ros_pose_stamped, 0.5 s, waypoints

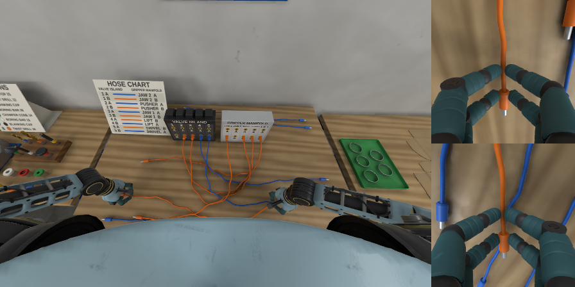R 217 -276 890, 0 -1 -100, 93 37 0, 2, tips 19 -10 130, 19 9 129, -19 13 130, -19 -11 130. L 247 407 892, 0 0 -100, -99 12 0, 2, tips 19 9 130, 19 -9 130, -19 -11 130, -19 14 130. Base. Head 0 60. Camera 118 0 1575, 51 0 -86, 0 -100 0
right_pose: {position: {x: 0.2174, y: -0.2764, z: 0.8898}, orientation: {x: 0.561, y: 0.828, z: -0.003, w: 0.003}}
right_gripper: {position: 0.0022}
right_thumb: {thumb_x: 0.0189, thumb_y: -0.0097, thumb_z: 0.1297}
right_index: {index_x: 0.0186, index_y: 0.0087, index_z: 0.1294}
right_middle: {middle_x: -0.0186, middle_y: 0.0129, middle_z: 0.1304}
right_ring: {ring_x: -0.0186, ring_y: -0.0110, ring_z: 0.1304}
left_pose: {position: {x: 0.2475, y: 0.4073, z: 0.8922}, orientation: {x: -0.662, y: 0.750, z: 0.000, w: 0.001}}
left_gripper: {position: 0.0024}
left_thumb: {thumb_x: 0.0189, thumb_y: 0.0093, thumb_z: 0.1302}
left_index: {index_x: 0.0186, index_y: -0.0093, index_z: 0.1304}
left_middle: {middle_x: -0.0186, middle_y: -0.0109, middle_z: 0.1304}
left_ring: {ring_x: -0.0186, ring_y: 0.0136, ring_z: 0.1304}
base: {forward: 0.0000, left: 0.0000, turn_left: 0.000}
head: {pan: 0.002, tilt: 1.039}

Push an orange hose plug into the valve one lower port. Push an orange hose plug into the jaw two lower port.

right_pose: {position: {x: 0.3538, y: -0.2048, z: 0.9308}, orientation: {x: 0.384, y: 0.923, z: -0.003, w: 0.006}}
right_gripper: {position: 0.0000}
right_thumb: {thumb_x: 0.0189, thumb_y: 0.0103, thumb_z: 0.1187}
right_index: {index_x: 0.0186, index_y: -0.0213, index_z: 0.1104}
right_middle: {middle_x: -0.0186, middle_y: -0.0209, middle_z: 0.1094}
right_ring: {ring_x: -0.0186, ring_y: 0.0220, ring_z: 0.1094}
left_pose: {position: {x: 0.3756, y: 0.3190, z: 0.9338}, orientation: {x: -0.432, y: 0.902, z: -0.002, w: 0.003}}
left_gripper: {position: 0.0000}
left_thumb: {thumb_x: 0.0189, thumb_y: -0.0067, thumb_z: 0.1222}
left_index: {index_x: 0.0186, index_y: 0.0155, index_z: 0.1165}
left_middle: {middle_x: -0.0186, middle_y: 0.0148, middle_z: 0.1164}
left_ring: {ring_x: -0.0186, ring_y: -0.0121, ring_z: 0.1174}
base: {forward: 0.0002, left: 0.0000, turn_left: 0.000}
